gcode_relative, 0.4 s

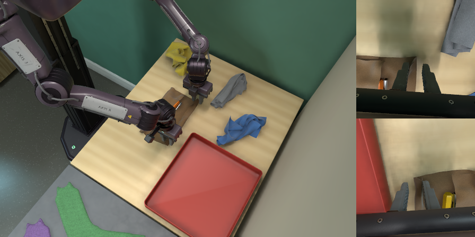R 508 -76 835, 8 0 -100, -100 1 -8, 25. L 510 149 836, 8 0 -100, 100 0 8, 23. Base. Camera 799 -510 1957, -24 42 -88, 85 53 2

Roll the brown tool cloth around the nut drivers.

T1 G91 G1 X-4.6 Y0.7 Z13.9 A0.4 B1.6 C0.0 S25.2
T2 G91 G1 X-3.6 Y-1.1 Z14.7 A-0.3 B1.7 C0.0 S26.5
